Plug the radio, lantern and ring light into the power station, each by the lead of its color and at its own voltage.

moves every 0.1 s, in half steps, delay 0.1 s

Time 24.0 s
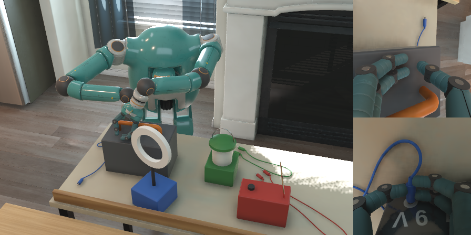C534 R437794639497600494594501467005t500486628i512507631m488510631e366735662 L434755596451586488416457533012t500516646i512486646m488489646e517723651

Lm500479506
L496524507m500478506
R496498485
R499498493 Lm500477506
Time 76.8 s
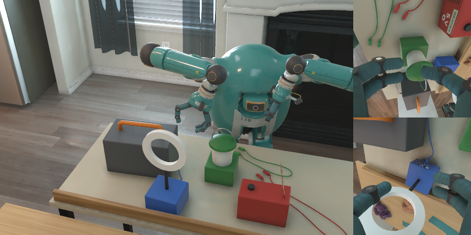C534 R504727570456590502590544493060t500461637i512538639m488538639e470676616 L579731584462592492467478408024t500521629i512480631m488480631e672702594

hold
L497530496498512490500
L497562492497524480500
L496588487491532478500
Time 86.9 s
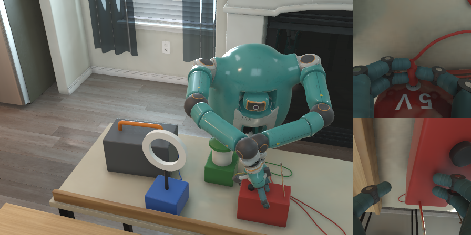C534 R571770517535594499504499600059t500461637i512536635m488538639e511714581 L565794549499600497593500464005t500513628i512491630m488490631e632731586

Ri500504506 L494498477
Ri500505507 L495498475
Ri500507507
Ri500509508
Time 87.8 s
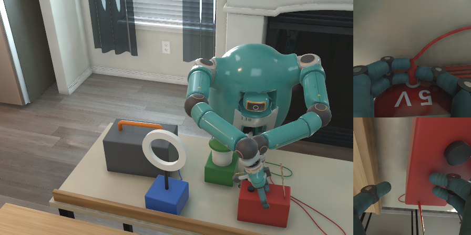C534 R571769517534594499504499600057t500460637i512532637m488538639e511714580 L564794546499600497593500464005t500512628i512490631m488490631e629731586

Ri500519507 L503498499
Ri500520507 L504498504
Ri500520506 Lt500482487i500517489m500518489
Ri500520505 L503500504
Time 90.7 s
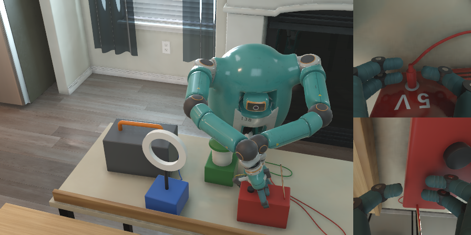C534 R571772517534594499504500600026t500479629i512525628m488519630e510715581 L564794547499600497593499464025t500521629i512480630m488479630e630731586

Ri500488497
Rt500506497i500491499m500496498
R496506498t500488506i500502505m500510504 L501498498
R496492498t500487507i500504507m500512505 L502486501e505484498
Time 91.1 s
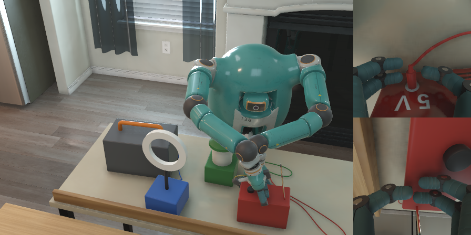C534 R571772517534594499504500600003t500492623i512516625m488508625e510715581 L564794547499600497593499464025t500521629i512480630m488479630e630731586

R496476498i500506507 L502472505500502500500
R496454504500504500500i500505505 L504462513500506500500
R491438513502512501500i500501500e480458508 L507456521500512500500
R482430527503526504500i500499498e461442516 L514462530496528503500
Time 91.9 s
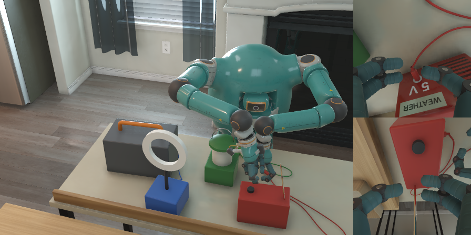C534 R563750526529595486535503593024t500479629i512520631m488520630e496699587 L569782556495599489574497433025t500521629i512480630m488479630e642724584

R450430571495566497500e429436561 L526502542484576496500
R446422576505574498500e451432562 L528504546488582492500
R445418578513576500500e468438555 L528504546490584488500e541486507
R443426577518576500500e473454549 L530508547495586484500
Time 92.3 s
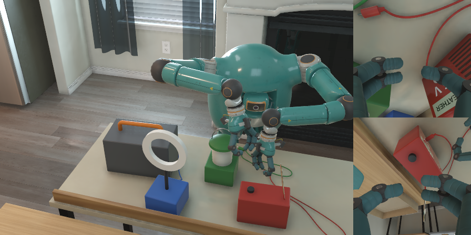C534 R551734541519594471576504564024t500479629i512520631m488520630e480685600 L575782565489598483525486404024t500521629i512480630m488479630e654723586

R444414575510574498500e472452555 L528494543497586483500
R446432571504570497500e474464552 L528506546503586481500
R453436562497560496500 L528502543506586483500
R465450547497548496500 L528502541512584481500
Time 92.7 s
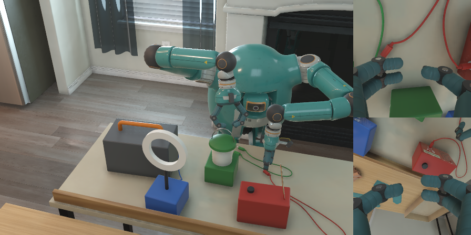C534 R539718556504595469599501517024t500479629i512520631m488520630e474676612 L581782575491599487461484409024t500521629i512480630m488479630e661720587

R478466531496532498500 L525504539515580483500
R487482518498518499500 L520510535516570486500
L518514527514556489500
L512514517510538494500
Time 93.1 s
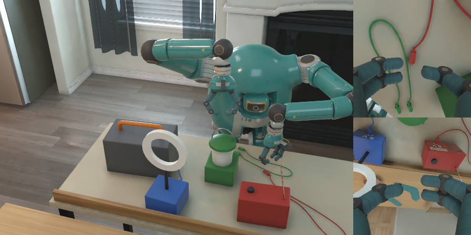C534 R534711562499594466600500496024t500479629i512520631m488520630e471673618 L586784583498600499418498443024t500521629i512480630m488479630e662719588

L506514510506520496500
R500500500500500500500 L502512505503508499500
R500500500
L500502500
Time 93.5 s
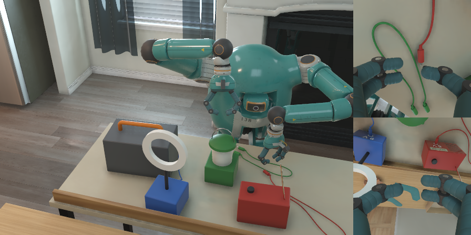C534 R534711562499594466600500496024t500479629i512520631m488520630e471673618 L588786585500600503411502455024t500521629i512480630m488479630e662721588

hold
hold
L491524491506492488500
L481546484514484478500
L479556485512484477500
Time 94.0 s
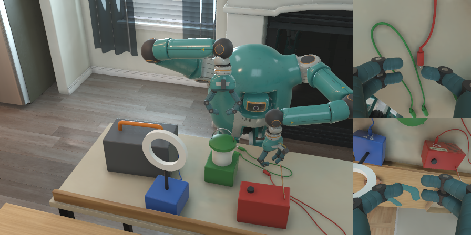C534 R534711562499594466600500496024t500479629i512520631m488520630e471673618 L586790584506600507413508452024t500521629i512480630m488479630e660722587

L486554488506488483500e447522494
L497542496505494491500
L502528501501498498500
L496520498498500504500
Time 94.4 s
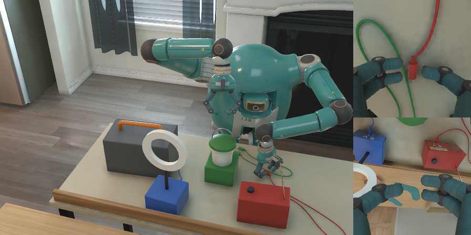C534 R534711562499594466600500496024t500479629i512520631m488520630e471673618 L584800582516598513418520446024t500521629i512480630m488479630e648727585

L490512493494500508500
L487508491492500512500
L488506494490500515500
L489508495489500517500
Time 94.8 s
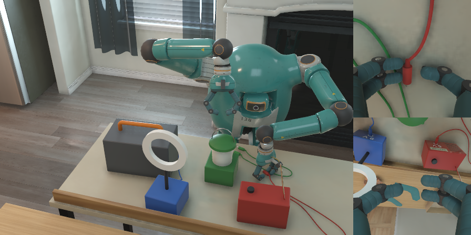C534 R534711562499594466600500496024t500479629i512520631m488520630e471673618 L582802581509599509417513446023t500520629i512480630m488479630e649729586

L494510495491500513500
L496508496494500508500t500502502
Lt500503502
Lt500504503
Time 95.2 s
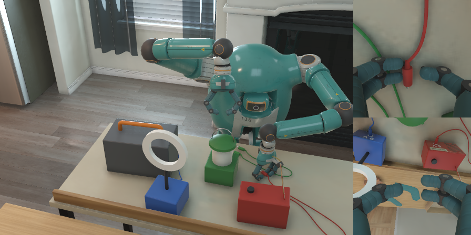C534 R534711562499594466600500496024t500479629i512520631m488520630e471673618 L581803580501600503416502445022t500519628i512480630m488480630e654730586

Lm500501501
Lt500499503i500504501m500504501
L500506500t500497502
Lt500497501i500505500m500505500
Lt500497501i500505500m500505500
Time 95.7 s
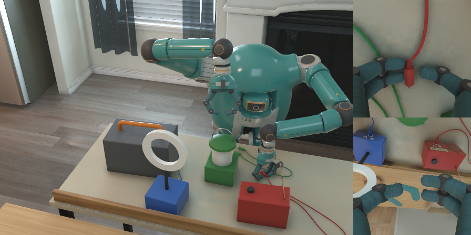C534 R534711562499594466600500496024t500479629i512520631m488520630e471673618 L580803580501600502416502445018t500517629i512483631m488482631e654730586

Li500505500m500505500
Lt500498501i500505500m500505500
Lt500498501i500505500m500505500
Lt500500501i500505500m500502500
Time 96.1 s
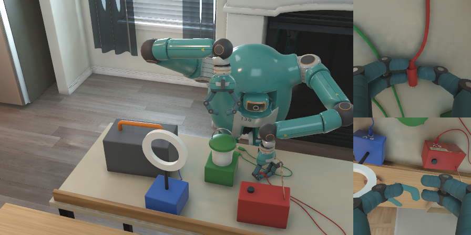C534 R534711562499594466600500496024t500479629i512520631m488520630e471673618 L580803580501600502416502445010t500515629i512488630m488487631e654730586

Lt500499499i500502499m500502499
Lt500491495i500507496m500508496
Lt500484490i500512492m500513492
Lt500482489i500515491m500516491
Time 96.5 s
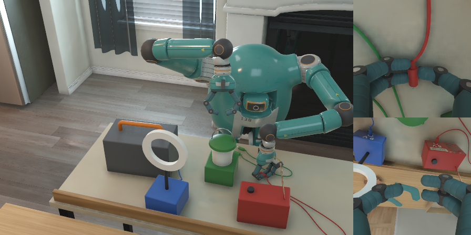C534 R534711562499594466600500496024t500479629i512520631m488520630e471673618 L581803580501600502416502445007t500514628i512490630m488489630e654730586

L502502501t500483489
L502494501
L500482500
L500464500t500483489m500516491
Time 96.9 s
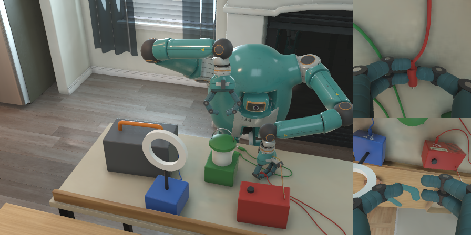C534 R534711562499594466600500496024t500479629i512520631m488520630e471673618 L581802580501600503416502445006t500513628i512491629m488490630e654730586

L500456500
L500460500
L500470500
L500484500
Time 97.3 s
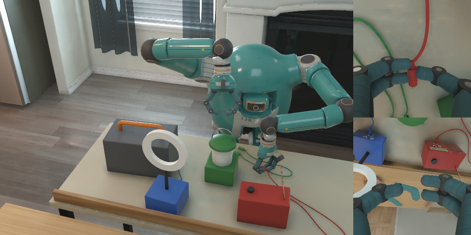C534 R534711562499594466600500496024t500479629i512520631m488520630e471673618 L581794580501600503416502445006t500513628i512491630m488490630e654726586

hold
hold
R470494510 L494496512496480504500
R437486518 L489492526491458509500
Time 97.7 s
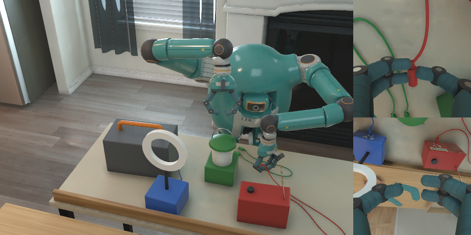C534 R534711562499594466600500496024t500479629i512520631m488520630e471673618 L581792580501600502417502444005t500513628i512491630m488490630e654725586

R413480526 L484488537487444512500e508494502
R404478530 L479488541487436516500e504496500
R408480527 L477488545488432519500
R421484523 L479488546489430521500
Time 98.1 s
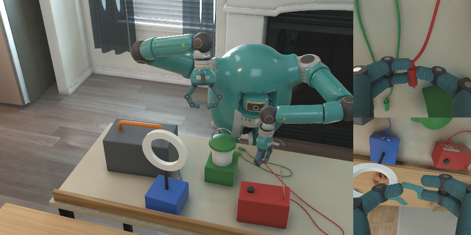C534 R515707568499594466600499496024t500479629i512520631m488520630e460678628 L577790588492599492449489415005t500513628i512491630m488490630e656724586

R443486516 L482486540491436522500
R464492509 L485488535495446520500
R483496503 L487494525497460514500
L492496516499474511500
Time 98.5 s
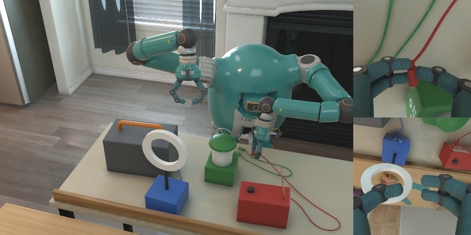C534 R504704571499594466600499496024t500479629i512520631m488520630e454683635 L573787596483597482491480402005t500513628i512491630m488489630e655726586

R500500500
hold
hold
hold
B499499500
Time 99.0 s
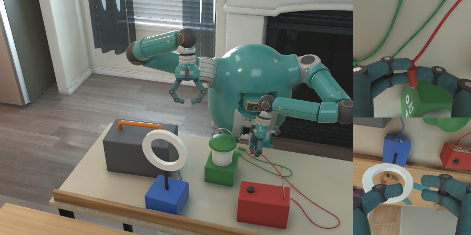C534 R504704571499594466600500496024t500479629i512520631m488520630e454683635 L572786597481596480500480402005t500513628i512491630m488489630e655728586

B496496500
B493491500
B489486500
B485481500
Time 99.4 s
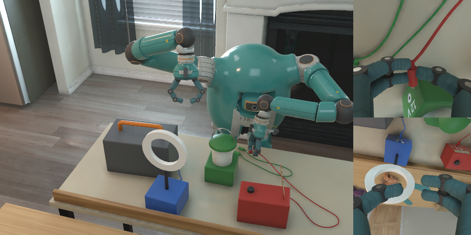C534 R502704573499594466600500496024t500479629i512520631m488520630e452683636 L570787599481596480500480402005t500513628i512491630m488489630e653728588

L497500501500498500500 B481477500
B478474500
B475470500
B473467500
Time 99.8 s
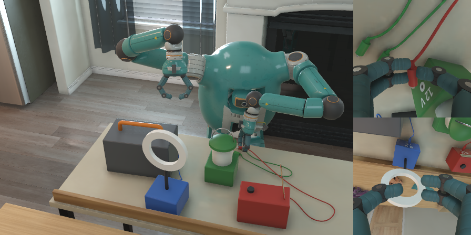C534 R491704581499594466600500496024t500479629i512520631m488520630e443683644 L559787607481596480501480402005t500513628i512491630m488489630e643728595

B472466500
B470464499
B469463499
B469463500
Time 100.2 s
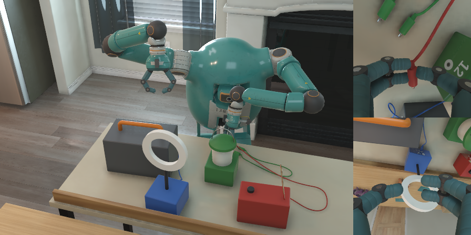C534 R475704593499594466600500496024t500479629i512520631m488520630e427683656 L543787619481596480501480402005t500513628i512491630m488489630e628728606

B469462500
B470463500
B472465500
B473467500
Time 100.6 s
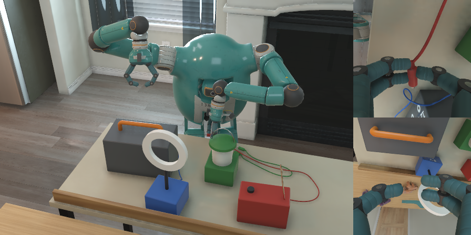C534 R458704606499594466600500496024t500479629i512520631m488520630e410683668 L526787632481596480501480402005t500513628i512491630m488489630e611728619

B475470500
B478473500
B481477500
B484481500
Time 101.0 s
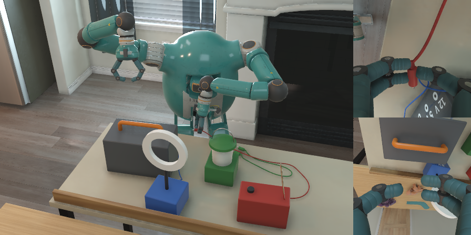C534 R445704616499594466600500496024t500479629i512520631m488520630e396683679 L513786642481596480501480402005t500513628i512491630m488489630e597728629

B487485500
B491489500
B495494500
hold
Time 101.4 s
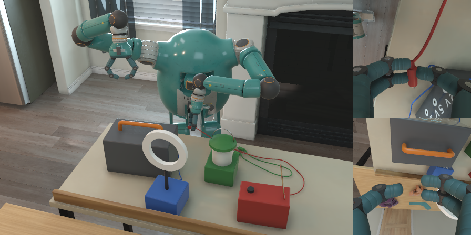C534 R439704621499594466600500496024t500479629i512520631m488520630e389683684 L507786647481596480501480402005t500513628i512491630m488489630e590728635

hold
hold
hold
hold
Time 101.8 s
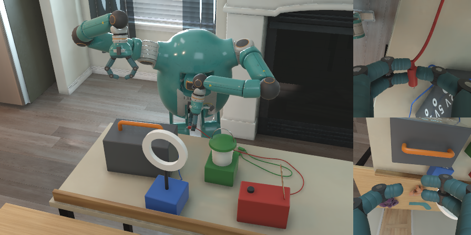C534 R439704620499594466600500496024t500479629i512520631m488520630e389683685 L507787646481596480501480402005t500513628i512491630m488489630e589728635

hold
hold
R513520475505508494500 L481502497506482501500
R526542448510518485500 L458504494510462503500
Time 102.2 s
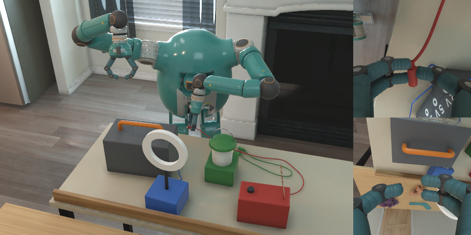C534 R439704620499594466600499495024t500479629i512520631m488520630e389683685 L507787647482596480502480402005t500513628i512491630m488489630e589728635

R535558426515526479500 L440504490514448503500
R541566415519528476500 L432504488514440503500
R544570413521530477500 L427506490513432505500
R544574413521532477500e548504428 L424506491512428506500
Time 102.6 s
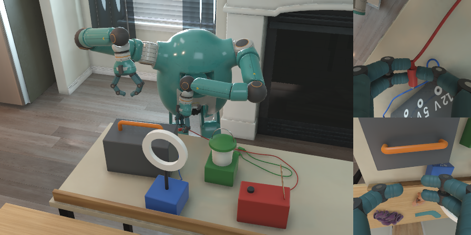C534 R447717604509597478596486475024t500479629i512520631m488520630e394683674 L494788645487598485541491409005t500513628i512491630m488489630e576731634

R540578421525536477500 L425506489513428505500
R532586433529540474500 L425506489513430502500
R521594450532542476500 L429510489513436497500
R511594470533540479500 L438514489512444495500
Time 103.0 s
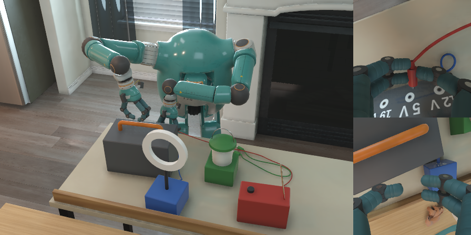C534 R456735589522597494581478446024t500479629i512520631m488520630e404686658 L477789643493599490582500442005t500513628i512491630m488489630e558735636

R505582487528532485500e512536472 L455518491507458495500
R500568496519522489500e504524484 L471520492504472497500
R500544500510512494500 L486518493500486500500
R500524500504506497500 L494514495
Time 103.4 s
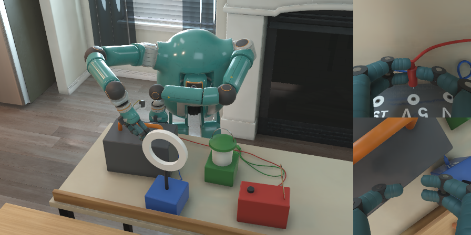C534 R457752586533594507566483427024t500479629i512520631m488520630e408694651 L469793641499600495595499467005t500513628i512491630m488489630e545737640

R500510500
L500504500
hold
hold
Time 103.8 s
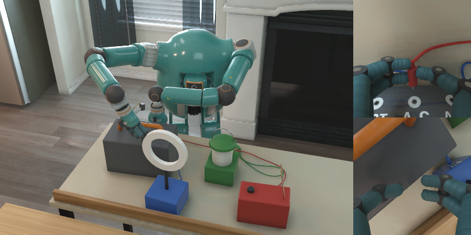C534 R457754586533594507564483425024t500479629i512520631m488520630e407695651 L468795641499600494595499468005t500513628i512491630m488489630e544738641

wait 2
R505508516 L497500487499498502500
R509516527 L495500475497498501500
R505520521 L494500472497498501500
R501522507 L493500474497498501500
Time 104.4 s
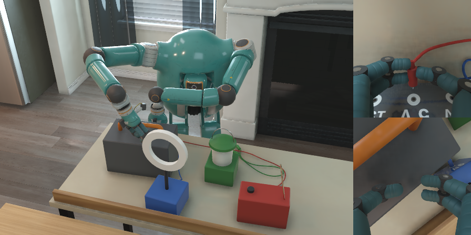C534 R458755589533594507565483426024t500479629i512520631m488520630e405695652 L468795638498600493595500469005t500513628i512491630m488489630e544738641

R500520500 L496500478497498501500
R500518500 L496500482
R500514500 L496500487
R500516500 L497500487
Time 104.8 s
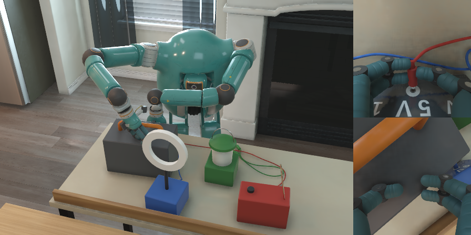C534 R458759590533594507565483426023t500479629i512520631m488520630e404697653 L467795633498600492595499470005t500513628i512491630m488489630e543737641

R501520498 L497498487
R500524496t500498503 L497496487
R500524496t500497504 L496496485
Rt500497505 L496498482t500482488i500516491m500517490
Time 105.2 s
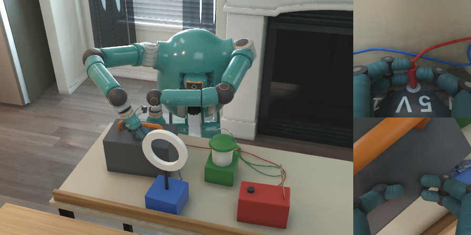C534 R458759590533594507565483425022t500481627i512520631m488520630e405697652 L466795632498600492595499470005t500513628i512491629m488490630e542737641

L496498478
Rt500496506 L495498475
L495498475
Rt500495507 L494498477
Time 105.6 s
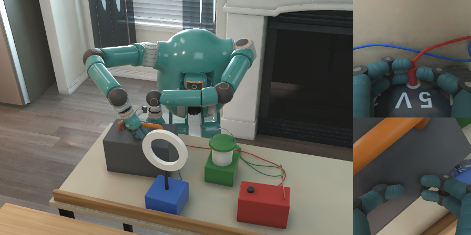C534 R458760590532594507565484425022t500481627i512520631m488520630e405697652 L466795630498600492595499470005t500513628i512491630m488490631e542737642

L495498475
R502524496t500494507
Rt500493507
Rt500493508
Rt500492508 L496498478
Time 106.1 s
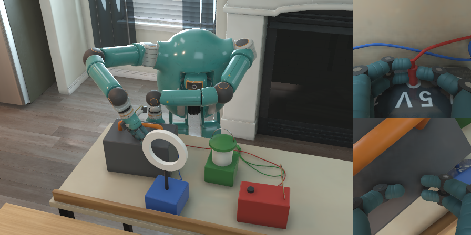C534 R458759591532594507565483426022t500481628i512520631m488520630e405697652 L466794630498600492595500469005t500513628i512491630m488490631e541737642

L497500483
Rt500491508 L500500491e503492499
L501500498
Rt500491508 L501500503
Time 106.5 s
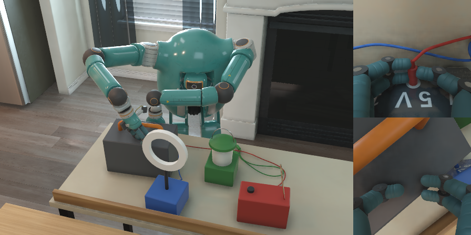C534 R458759590533594507565483426023t500480629i512520631m488520630e405697652 L466794630498600491595500470005t500513628i512491630m488490631e542736642

L501500503
Rt500491508
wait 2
Rt500491508 Lt500484489i500513492m500515490
Lt500493496i500504497m500506495
Lt500504500i500493500m500494499
Rt500490508 Lt500508501i500489500m500491499
